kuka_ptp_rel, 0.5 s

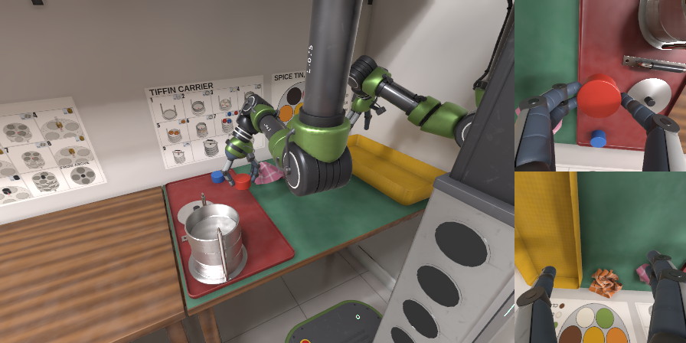R joints -17 -11 123 -44 -104 -94, 417 -202 234, 18 0 -98, -17 99 -3, 126, tips 0 -75 146, 12 74 147, -12 74 147. L joints -6 -5 103 -40 -102 -89, 429 254 143, 0 -1 -100, -4 100 -1, 51, tips 0 34 145, 12 -35 146, -12 -35 147. Torso joints 768. Base. Camera -228 466 570, 80 -33 -50, -40 -92 -4

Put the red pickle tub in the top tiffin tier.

R: PTP_REL {A1 0.01, A2 0.05, A3 -0.06, A4 0.01, A5 0.00, A6 -0.01}
L: PTP_REL {A1 3.51, A2 -7.56, A3 12.41, A4 -1.79, A5 -8.59, A6 -0.29}
L: GRIP(36.4)
